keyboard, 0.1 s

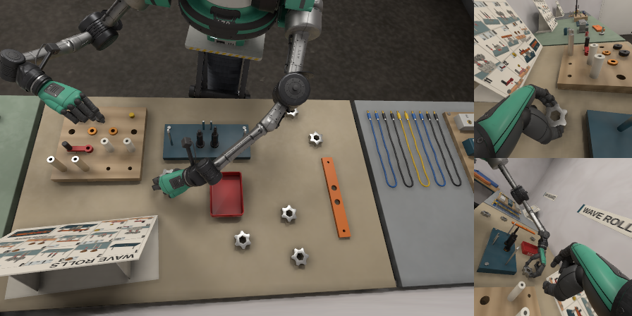R -336 707 416, 45 86 -23, 77 -51 -39, 19, tips 15 23 124, 15 71 126, 6 43 74, -10 40 66, -22 39 60. L -153 905 316, -23 88 41, 86 -1 51, 39, tips 15 -20 124, 23 -75 125, 7 -74 125, -10 -40 63, -21 -39 56. Base. Camera 924, 9 91 40, 100 -9 0

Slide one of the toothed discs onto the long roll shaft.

R> x1 L> r1 x15 thumb 0 4 1 index 0 -3 0 middle 0 -2 1
